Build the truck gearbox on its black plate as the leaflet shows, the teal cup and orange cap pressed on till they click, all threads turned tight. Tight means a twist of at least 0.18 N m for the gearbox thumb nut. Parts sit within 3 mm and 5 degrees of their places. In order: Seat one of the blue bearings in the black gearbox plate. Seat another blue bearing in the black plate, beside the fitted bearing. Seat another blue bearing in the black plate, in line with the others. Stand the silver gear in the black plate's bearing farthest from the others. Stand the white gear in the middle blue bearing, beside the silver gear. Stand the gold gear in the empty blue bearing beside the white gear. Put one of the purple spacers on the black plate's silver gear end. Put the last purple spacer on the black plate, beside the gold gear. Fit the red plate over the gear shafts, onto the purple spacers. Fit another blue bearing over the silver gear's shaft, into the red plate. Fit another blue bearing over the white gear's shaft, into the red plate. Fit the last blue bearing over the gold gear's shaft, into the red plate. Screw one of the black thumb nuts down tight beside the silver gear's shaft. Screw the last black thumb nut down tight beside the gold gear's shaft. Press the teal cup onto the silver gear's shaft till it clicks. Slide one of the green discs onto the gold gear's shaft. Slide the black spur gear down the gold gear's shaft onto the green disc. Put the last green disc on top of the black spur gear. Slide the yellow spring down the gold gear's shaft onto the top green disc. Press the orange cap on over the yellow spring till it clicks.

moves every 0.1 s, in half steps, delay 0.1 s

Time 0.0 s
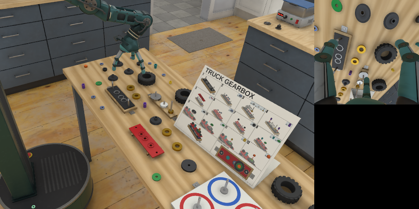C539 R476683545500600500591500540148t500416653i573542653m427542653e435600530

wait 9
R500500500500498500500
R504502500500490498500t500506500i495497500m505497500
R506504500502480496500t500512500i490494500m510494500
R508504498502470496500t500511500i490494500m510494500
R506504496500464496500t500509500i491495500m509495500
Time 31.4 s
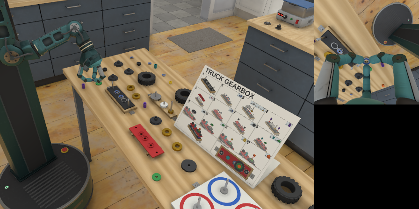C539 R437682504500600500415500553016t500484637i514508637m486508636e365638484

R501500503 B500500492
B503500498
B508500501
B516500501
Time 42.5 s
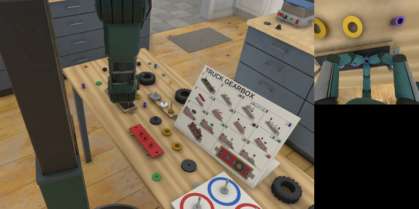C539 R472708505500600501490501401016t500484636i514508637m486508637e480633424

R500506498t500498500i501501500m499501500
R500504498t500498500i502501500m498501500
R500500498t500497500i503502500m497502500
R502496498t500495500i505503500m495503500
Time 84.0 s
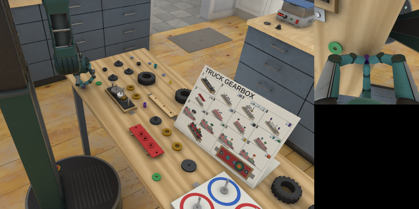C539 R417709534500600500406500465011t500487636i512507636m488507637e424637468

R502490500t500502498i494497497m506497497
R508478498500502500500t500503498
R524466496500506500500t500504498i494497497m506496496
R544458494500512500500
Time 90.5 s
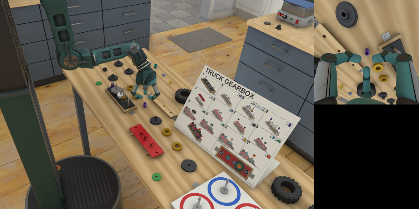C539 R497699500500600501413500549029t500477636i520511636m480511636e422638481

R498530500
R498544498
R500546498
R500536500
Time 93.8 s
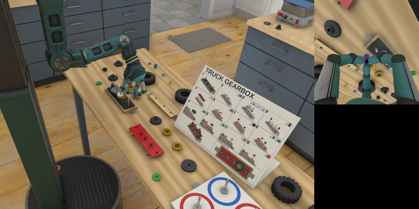C539 R484691497501600500427501569010t500486636i512507636m489506636e414638477

R470486492500516502500
R486494496500508502500t500507495i490494492m509494493
R494498500t500506496i492495494m507495494
Ri492495494
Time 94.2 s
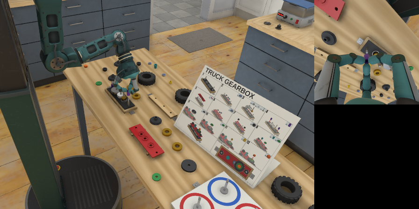C539 R478688495500600500435500576010t500486636i512507636m489506636e410637475

Ri492495494
Ri492494494
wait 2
R500508500
R500514500
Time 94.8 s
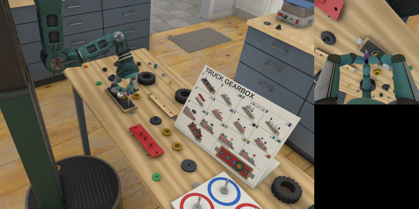C539 R478688495500600500435500576010t500486636i512507636m489506636e410637475

R500520502
R500518502i492494494
R500518502i492494494
R500516500i492494494
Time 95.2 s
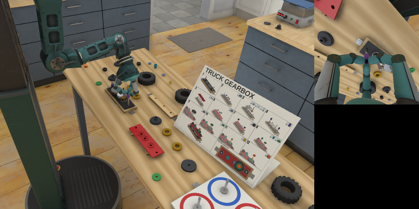C539 R478692496500600500435500576010t500486636i512507636m489506636e410637475

R500514500i492494494
R500516500i492494494m507495495
R500524500i492494494m507495495
R500536500i492494494m507495495
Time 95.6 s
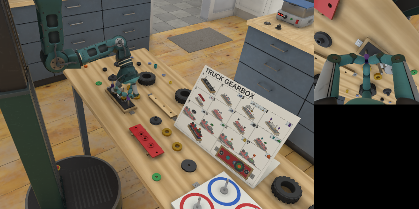C539 R478696496500600500435500576010t500486636i512507636m489506636e410637475

R500540500i492494494
R500540500i492494494m507495495
R500530500i493494494m507495495
R500518500i493494494m507495495
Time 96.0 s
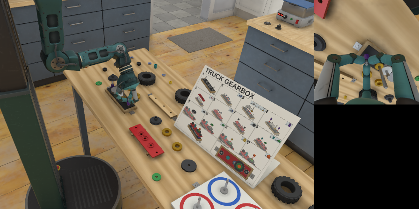C539 R478704495500600500435500576010t500486636i512507636m489506636e411637475

Ri493494494m507495495
Rt500507495i491493492m508494493
Ri490492492m509494493
Rt500509494i489491491m510493492
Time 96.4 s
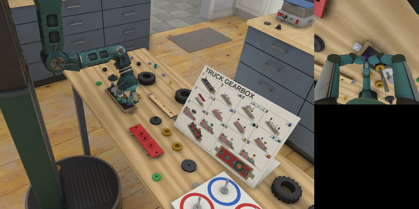C539 R478704496500600500435500576010t500486636i512507636m489506636e411637475

Rt500507495i491493493m508494494
R500506500t500502499i497498498m503498498
Rt500499500i501500500m499500500
Rt500498500
R498504500t500497500i502501500m498501500
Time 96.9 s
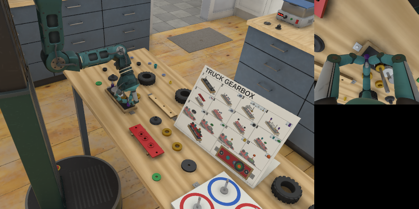C539 R478704496500600500435500576011t500486636i512507636m489507636e411637475

R498500500t500497500i503501500m497502500
R500494500t500494500i506503500m494504500
R500484500t500490501i510505501m490506501
R500472500t500485502i513507501m487508501
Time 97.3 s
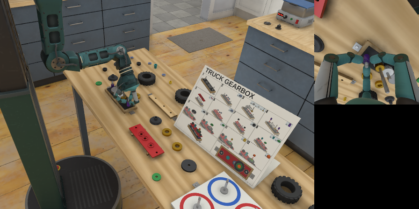C539 R478703496500600500435500576025t500478636i518511636m482510636e411637475

R500454500t500485506i515509508m485509508
R500440496500502500500t500485513i514508514m485509514
R498440480500508500500t500482514i512507512m487507512
R494450458500516500500t500482509i515509508m484509508
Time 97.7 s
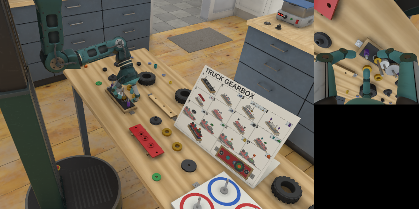C539 R478694495500600500436500577063t500461646i534520647m466520647e410637475

R490464434500526500500t500484504i514508504m486508504
R490474416500534500500t500491501
R488480406498538500500
R490480406498538500500i502501500
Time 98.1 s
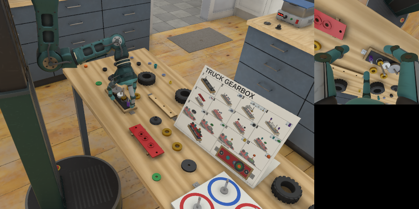C539 R476687481500600501452499588098t500443653i549528653m451528653e406637475

R490482406498538500500
R490484406498538500500
R490486402498538500500
R490486398498538500500
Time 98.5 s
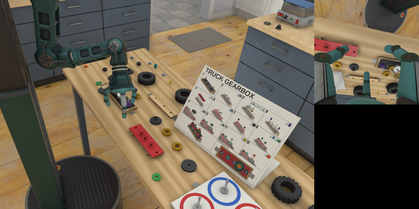C539 R474683461500600501477499597099t500442653i550529653m450529653e404637480

R488488392498538500500
R488492388498536502500
R488496386498534502500
R488498386498530500500
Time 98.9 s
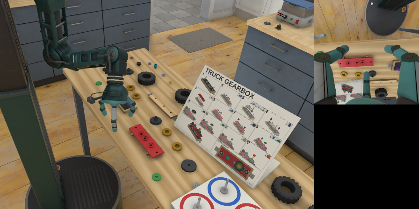C539 R471681436500600501506499600099t500442653i550529653m450529653e414638482

R488502384498526500500
R488504386498522500500
R490504394498518500500
R492504406498514502500
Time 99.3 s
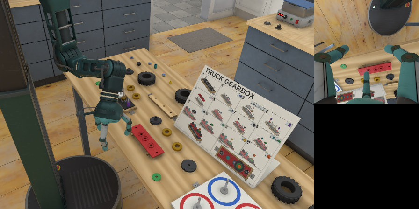C539 R468681416500600501521499598099t500442653i550529653m450529653e422638477

R494504430498510502500
R496502456
R498502482498502500500
R500500496
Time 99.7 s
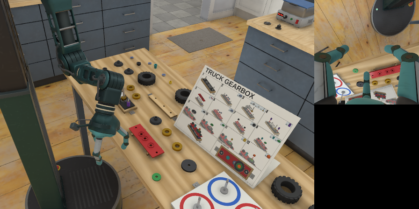C539 R467682403500600501527499596099t500442653i550529653m450529653e429636469

hold
hold
B500500501
B502500507
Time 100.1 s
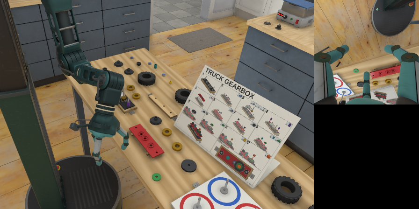C539 R467682403500600500527500596099t500442653i550529653m450529653e429636469

B505500519
B510500535
B513501549
B517501560
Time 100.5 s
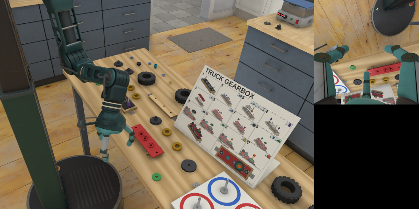C539 R475682410500600500519500598099t500442653i550529653m450529653e432636473

R504500502 B519501568
R502500502 B521501574
B521502578
B522502579
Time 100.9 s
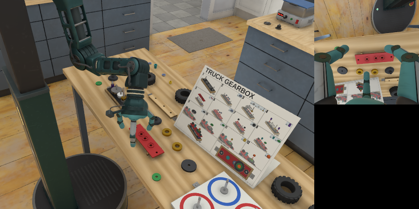C539 R492682428500600500501500600099t500442653i550529653m450529653e437636480

B521502576
B520501569
B517501562
B514501551
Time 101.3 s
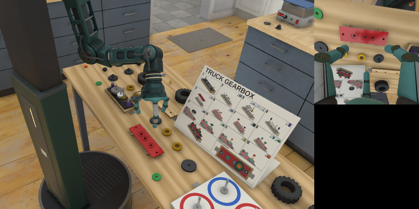C539 R507682453499600500480500598099t500442653i550529653m450529653e442636492

B511501540
B507500525
hold
R498500496
